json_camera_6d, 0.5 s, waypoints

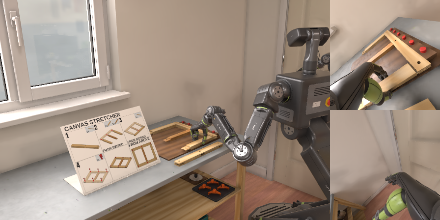R 851 -219 2050, -78 60 20, 17 -10 98, 96, tips 15 -12 123, 21 106 124, 4 106 125, -13 107 122, -28 104 102. L 192 173 1739, 2 95 30, 69 20 -69, 30, tips 16 -23 124, 24 -68 126, 6 -68 125, -10 -43 56, -22 -42 51. Base. Camera 712, -2 -95 -30
{"right": {"position": [0.851, -0.219, 2.050], "rotation": [-0.605, -0.796, 0.030, 0.174, -0.095, 0.980], "gripper": 0.096, "thumb": [0.015, -0.012, 0.123], "index": [0.021, 0.106, 0.124], "middle": [0.004, 0.106, 0.125], "ring": [-0.013, 0.107, 0.122], "little": [-0.028, 0.104, 0.102]}, "left": {"position": [0.192, 0.173, 1.739], "rotation": [0.721, -0.221, 0.657, 0.693, 0.201, -0.692], "gripper": 0.030, "thumb": [0.016, -0.023, 0.124], "index": [0.024, -0.068, 0.126], "middle": [0.006, -0.068, 0.125], "ring": [-0.010, -0.043, 0.056], "little": [-0.022, -0.042, 0.051]}, "base": [0.000, 0.000, 0.000]}

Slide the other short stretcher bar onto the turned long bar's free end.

{"right": {"position": [0.851, -0.219, 2.050], "rotation": [-0.605, -0.795, 0.030, 0.174, -0.095, 0.980], "gripper": 0.096, "thumb": [0.015, -0.012, 0.123], "index": [0.021, 0.106, 0.124], "middle": [0.004, 0.106, 0.125], "ring": [-0.013, 0.107, 0.122], "little": [-0.028, 0.104, 0.102]}, "left": {"position": [0.197, 0.172, 1.743], "rotation": [0.723, -0.222, 0.654, 0.690, 0.203, -0.695], "gripper": 0.015, "thumb": [0.020, -0.052, 0.115], "index": [0.022, -0.051, 0.121], "middle": [0.006, -0.056, 0.120], "ring": [-0.010, -0.043, 0.056], "little": [-0.021, -0.042, 0.051]}, "base": [0.000, 0.000, 0.000]}
